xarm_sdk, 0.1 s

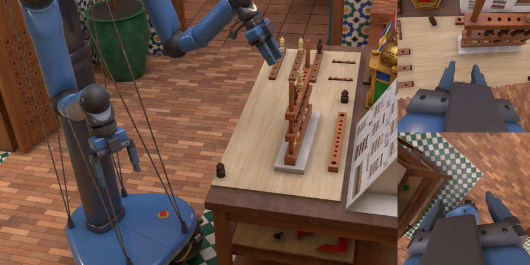R 417 -358 968, 27 -11 -96, -39 -92 0, 94. L 564 270 1064, 53 2 -85, 4 -100 1, 38. Base. Camera 1334 -1190 1890, -50 66 -55, 83 56 -8
right.set_servo_cartesian([416.6, -358.1, 967.5, -179.9, -17.0, -23.2])
right.set_gripper_position(850)
left.set_servo_cartesian([563.6, 269.5, 1064.0, 179.7, -31.9, 2.7])
left.set_gripper_position(347)
base.move(0.0, 0.0, 0.0)

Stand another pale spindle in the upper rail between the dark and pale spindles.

right.set_servo_cartesian([416.5, -358.0, 967.6, -179.9, -17.0, -23.2])
left.set_servo_cartesian([540.2, 316.3, 1051.3, 180.0, -31.8, 4.6])
base.move(-0.1, 0.1, 0.0)
